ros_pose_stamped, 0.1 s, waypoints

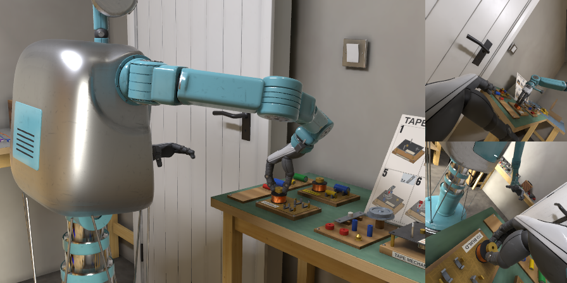R 467 -282 875, 0 -2 -100, -19 98 -2, 17, tips 15 30 124, 24 62 125, 7 61 125. L 362 85 901, -14 -98 -14, -97 17 -20, 96, tips 15 12 123, 21 -106 124, 4 -106 125. Base. Camera -603 -1310 1342, 61 76 -22, 78 -62 0
right_pose: {position: {x: 0.4669, y: -0.2817, z: 0.8747}, orientation: {x: 0.095, y: -0.995, z: 0.009, w: 0.001}}
right_gripper: {position: 0.0171}
right_thumb: {thumb_x: 0.0149, thumb_y: 0.0297, thumb_z: 0.1242}
right_index: {index_x: 0.0237, index_y: 0.0623, index_z: 0.1253}
right_middle: {middle_x: 0.0066, middle_y: 0.0612, middle_z: 0.1253}
left_pose: {position: {x: 0.3625, y: 0.0847, z: 0.9012}, orientation: {x: 0.435, y: -0.618, z: 0.475, w: 0.451}}
left_gripper: {position: 0.0960}
left_thumb: {thumb_x: 0.0152, thumb_y: 0.0120, thumb_z: 0.1231}
left_index: {index_x: 0.0212, index_y: -0.1056, index_z: 0.1243}
left_middle: {middle_x: 0.0041, middle_y: -0.1062, middle_z: 0.1253}
base: {forward: 0.0000, left: 0.0000, turn_left: 0.000}

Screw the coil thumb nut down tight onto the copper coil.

right_pose: {position: {x: 0.4665, y: -0.2813, z: 0.8751}, orientation: {x: -0.323, y: -0.946, z: 0.006, w: -0.005}}
right_gripper: {position: 0.0020}
right_thumb: {thumb_x: 0.0170, thumb_y: 0.0471, thumb_z: 0.1187}
right_index: {index_x: 0.0221, index_y: 0.0534, index_z: 0.1226}
right_middle: {middle_x: 0.0061, middle_y: 0.0535, middle_z: 0.1219}
left_pose: {position: {x: 0.3626, y: 0.0852, z: 0.9020}, orientation: {x: 0.435, y: -0.618, z: 0.475, w: 0.451}}
base: {forward: -0.0005, left: 0.0001, turn_left: 0.000}
